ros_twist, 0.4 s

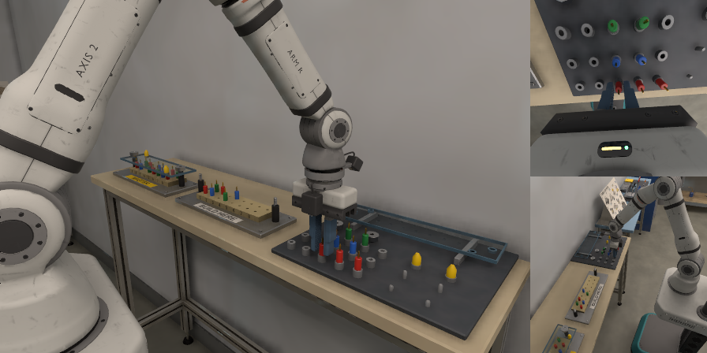R 512 -75 42, 0 -1 -100, 15 -99 1, 18. Base. Camera 48 -515 373, 58 76 -29, 80 -61 -1

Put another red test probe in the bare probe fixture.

twist: {linear: {x: 0.000, y: 0.000, z: -0.001}, angular: {x: 0.00, y: 0.00, z: 0.00}}
gripper: {position: 0.000}
cmd_vel: {linear: {x: 0.000, y: 0.000}, angular: {z: 0.000}}
